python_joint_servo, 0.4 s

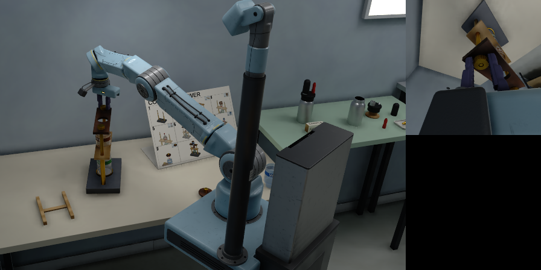R joints -3 64 -19 36 -13 97 37, 767 -34 294, 0 -2 -100, -96 -27 0, 24. Torso joints 567. Base. Camera -628 1089 1159, 54 -69 -49, -76 -64 6
arm.servo_j([-0.048, 1.124, -0.325, 0.634, -0.235, 1.687, 0.645])
arm.gripper.move(0.024)
torso.move(0.567)
base.move(0.000, 0.000, 0.000)

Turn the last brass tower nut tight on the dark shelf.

arm.servo_j([-0.081, 1.126, -0.452, 0.664, -0.111, 1.684, 1.286])
arm.gripper.move(0.000)
